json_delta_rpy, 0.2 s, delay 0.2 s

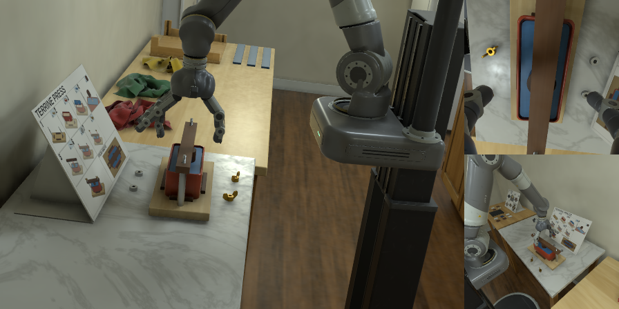R 480 -31 1009, 0 0 -100, 100 -1 0, 125, tips 0 -77 176, 30 124 157, 0 72 178, -30 125 157. Base. Camera 499 1676 1654, -7 -92 -38, -99 4 11

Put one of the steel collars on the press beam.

{"arm": {"position": {"x": 21.0, "y": -0.9, "z": 0.9}, "rotation": {"roll": 0.3, "pitch": 0.4, "yaw": 6.7}, "grip": 0.64, "thumb": {"thumb_x": 0.0, "thumb_y": 4.3, "thumb_z": -0.3}, "middle": {"middle_x": 0.0, "middle_y": -7.2, "middle_z": 0.1}}}
